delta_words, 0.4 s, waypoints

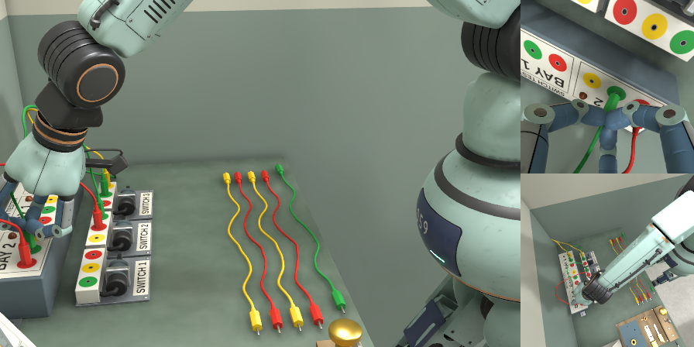R -304 388 663, -43 90 11, 1 12 -99, 1, tips 0 -9 132, 5 3 130, -9 6 133. Base. Camera 483, 0 42 91, 100 0 0

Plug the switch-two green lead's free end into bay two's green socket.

R right 1 down 13 away 1 tipaway 0 close 1t500510494i492495493m513491490 B500500500
